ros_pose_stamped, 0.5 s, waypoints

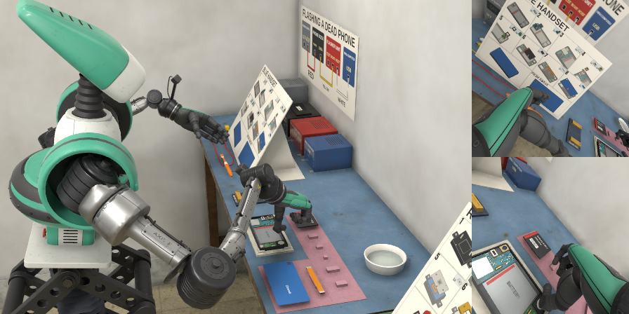R 532 -31 38, 6 1 -100, 93 37 6, 25, tips 16 19 107, 16 75 107, 6 43 74, -10 40 66, -21 39 59. L 392 400 142, 38 -82 -42, -80 -52 30, 96, tips 15 12 123, 21 -106 124, 4 -106 125, -13 -107 122, -28 -104 102. Base. Camera 172 -1289 842, 16 90 -42, 98 -19 -4
right_pose: {position: {x: 0.5320, y: -0.0307, z: 0.0381}, orientation: {x: 0.562, y: 0.826, z: 0.021, w: 0.020}}
right_gripper: {position: 0.0253}
right_thumb: {thumb_x: 0.0163, thumb_y: 0.0188, thumb_z: 0.1066}
right_index: {index_x: 0.0163, index_y: 0.0749, index_z: 0.1075}
right_middle: {middle_x: 0.0063, middle_y: 0.0432, middle_z: 0.0740}
right_ring: {ring_x: -0.0096, ring_y: 0.0401, ring_z: 0.0658}
right_little: {little_x: -0.0211, little_y: 0.0392, little_z: 0.0593}
left_pose: {position: {x: 0.3918, y: 0.3999, z: 0.1421}, orientation: {x: 0.776, y: -0.330, z: 0.397, w: 0.362}}
left_gripper: {position: 0.0960}
left_thumb: {thumb_x: 0.0150, thumb_y: 0.0120, thumb_z: 0.1231}
left_index: {index_x: 0.0211, index_y: -0.1057, index_z: 0.1242}
left_middle: {middle_x: 0.0040, middle_y: -0.1062, middle_z: 0.1253}
left_ring: {ring_x: -0.0125, ring_y: -0.1069, ring_z: 0.1215}
left_little: {little_x: -0.0281, little_y: -0.1044, little_z: 0.1022}
base: {forward: 0.0000, left: 0.0000, turn_left: 0.000}

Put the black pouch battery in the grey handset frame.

right_pose: {position: {x: 0.5479, y: -0.0061, z: 0.0396}, orientation: {x: 0.395, y: 0.918, z: 0.019, w: 0.012}}
right_gripper: {position: 0.0340}
right_thumb: {thumb_x: 0.0150, thumb_y: 0.0116, thumb_z: 0.1118}
right_index: {index_x: 0.0148, index_y: 0.0820, index_z: 0.1130}
right_middle: {middle_x: 0.0063, middle_y: 0.0432, middle_z: 0.0737}
right_ring: {ring_x: -0.0096, ring_y: 0.0404, ring_z: 0.0654}
right_little: {little_x: -0.0208, little_y: 0.0391, little_z: 0.0593}
left_pose: {position: {x: 0.3919, y: 0.4000, z: 0.1421}, orientation: {x: 0.776, y: -0.331, z: 0.397, w: 0.362}}
